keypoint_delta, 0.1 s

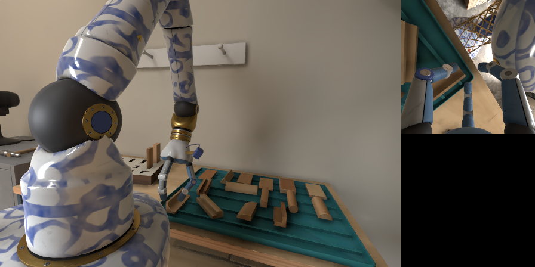R -77 246 508, -14 91 -38, -97 -20 -13, 45, tips 0 -31 146, 26 15 147, -26 15 147. Base. Camera 314, 0 15 99, 100 -3 0

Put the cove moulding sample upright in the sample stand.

R500510499500500502500499503t500499500i500501499m500500500 B500500500
